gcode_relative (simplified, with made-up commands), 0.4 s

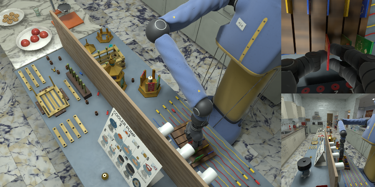R 661 247 929, 0 6 -100, 9 99 6, 0, tips 0 -11 176, 15 10 178, -15 10 178. Base. Camera 1185 537 2202, -30 -47 -83, -85 53 0

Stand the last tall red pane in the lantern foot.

G91 G1 X0.2 Y-0.1 Z8.0
